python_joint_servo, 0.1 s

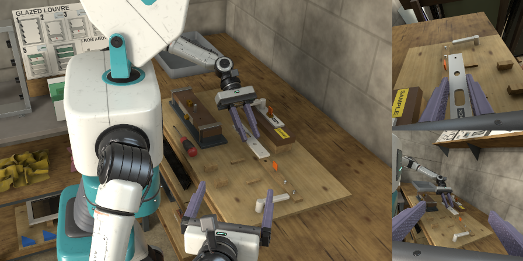R joints -23 34 67 125 -41 93 -48, 266 -304 311, 42 91 -7, 91 -42 5, 128. L joints 81 71 -99 104 139 -44 104, 459 174 104, 16 -80 -57, -98 -19 0, 35. Torso joints 354. Base. Camera 48 -974 933, 16 81 -56, 98 -20 0
right.servo_j([-0.395, 0.594, 1.161, 2.183, -0.718, 1.621, -0.843])
right.gripper.move(0.128)
left.servo_j([1.422, 1.235, -1.730, 1.812, 2.419, -0.769, 1.811])
left.gripper.move(0.035)
torso.move(0.354)
base.move(0.000, 0.000, 0.000)

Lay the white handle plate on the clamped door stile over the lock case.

left.servo_j([1.431, 1.332, -1.681, 1.774, 2.461, -0.910, 1.754])
left.gripper.move(0.000)
